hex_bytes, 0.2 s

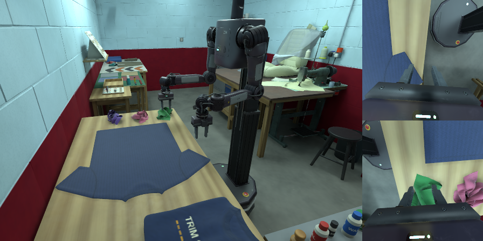R -115 566 1440, 0 100 0, -96 0 -29, 47. L 115 567 1013, 0 100 0, 96 -1 28, 47. Base. Camera 1463, 0 42 91, 100 0 0

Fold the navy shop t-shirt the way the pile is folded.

8008008008008008009298008008008008008009299549DC7FF
